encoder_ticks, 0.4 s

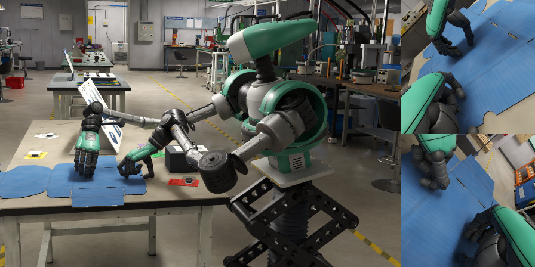R joints 72 20 -34 60 74 -85 -70, 656 -114 17, 16 1 -99, 3 100 2, 26, tips 12 27 123, 19 67 124, 4 69 125, -12 71 122, -28 73 109. L joints 71 15 -73 106 21 -95 73, 508 -63 -1, 7 0 -100, -100 4 -7, 31, tips 16 -14 107, 16 -77 107, 6 -44 74, -10 -40 66, -22 -39 60. Torso joints 156. Base. Camera 706 1524 494, -25 -95 -20, -97 25 3
2871,2272,1656,2736,2885,1083,1252,26,12,27,123,19,67,124,4,69,125,-12,71,122,-28,73,109,2861,2220,1219,3256,2288,968,2876,31,16,-14,107,16,-77,107,6,-44,74,-10,-40,66,-22,-39,60,156,0,0,2048

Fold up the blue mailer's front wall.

2866,2264,1646,2705,2878,1089,1233,23,16,30,123,21,67,125,4,69,125,-12,71,122,-28,73,109,2866,2220,1213,3248,2264,980,2879,16,17,-20,105,16,-77,107,6,-43,74,-10,-40,65,-21,-39,60,155,0,0,2048
